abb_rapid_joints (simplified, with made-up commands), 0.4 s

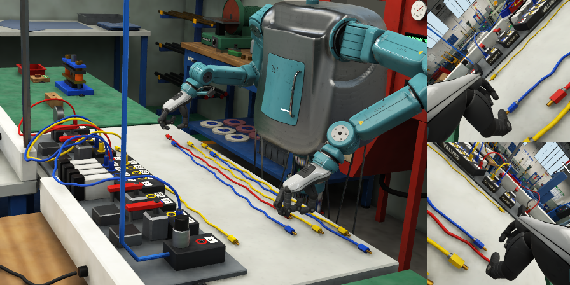R joints -32 37 17 132 29 -62 18, 311 -371 46, 0 0 -100, 100 -4 0, 16, tips 17 25 106, 17 69 108, 7 43 75. L joints 102 95 -140 119 25 -27 62, 343 427 45, 0 0 -100, -100 5 0, 16, tips 17 -25 106, 17 -69 108, 6 -44 74. Torso joints 385. Base. Camera 1204 1595 633, -45 -85 -28, -89 46 6
T_ROB_R: MoveAbsJ [-31.5,37.0,17.0,132.2,29.5,-61.8,17.9], v10, fine, tool0;
T_ROB_R: g_MoveTo 16.0;
T_ROB_R: Set_thumb [16.8,24.9,106.1];
T_ROB_R: Set_index [17.4,68.5,107.6];
T_ROB_R: Set_middle [6.6,43.4,74.7];
T_ROB_L: MoveAbsJ [102.1,95.1,-140.2,119.2,25.2,-27.4,61.6], v10, fine, tool0;
T_ROB_L: g_MoveTo 15.8;
T_ROB_L: Set_thumb [17.3,-25.4,106.2];
T_ROB_L: Set_index [17.0,-68.7,107.8];
T_ROB_L: Set_middle [6.1,-43.5,73.8];
Set_torso [385.0];
Set_base [0.0,0.0,0.0];

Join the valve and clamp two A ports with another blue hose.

T_ROB_R: MoveAbsJ [-24.5,34.6,7.3,129.2,23.3,-65.3,19.8], v150, fine, tool0;
T_ROB_R: g_MoveTo 8.2;
T_ROB_R: Set_thumb [17.9,28.6,106.1];
T_ROB_R: Set_index [17.4,66.1,107.6];
T_ROB_R: Set_middle [5.6,43.5,74.5];
T_ROB_L: MoveAbsJ [90.8,83.7,-137.9,116.2,9.3,-31.0,87.6], v150, fine, tool0;
T_ROB_L: g_MoveTo 12.3;
T_ROB_L: Set_thumb [17.3,-28.0,105.2];
T_ROB_L: Set_index [17.1,-65.0,106.7];
T_ROB_L: Set_middle [5.8,-44.1,73.4];
Set_base [0.0,0.1,0.0];
